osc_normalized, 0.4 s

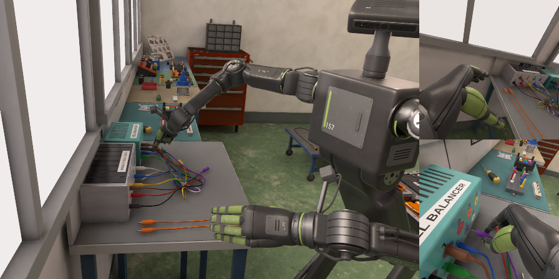R 488 -593 43, 43 -16 -89, -34 -94 0, 2, tips 16 34 125, 16 57 126, 6 45 63, -10 43 56, -22 42 51. L 526 161 191, -2 -85 -53, -96 17 -23, 96, tips 15 12 123, 21 -106 124, 4 -106 125, -13 -107 122, -28 -104 102. Base. Camera 872 685 602, -42 -83 -36, -90 42 6

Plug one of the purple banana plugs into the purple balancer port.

[0.050, -0.013, 0.005, -0.003, 0.015, 0.069, 1.00, 0.000, 0.000, 0.000, 0.000, 0.000, 0.000, 0.000, 0.000, 0.000, 0.000, 0.000, 0.000, 0.000, 0.000, 0.000, 0.000, 0.000, 0.000, 0.000, 0.000, 0.000, -1.00, 0.000, 0.000, 0.000, 0.000, 0.000, 0.000, 0.000, 0.000, 0.000, 0.000, 0.000, 0.000, 0.000, 0.000, 0.000, 0.000, 0.000, 0.000]
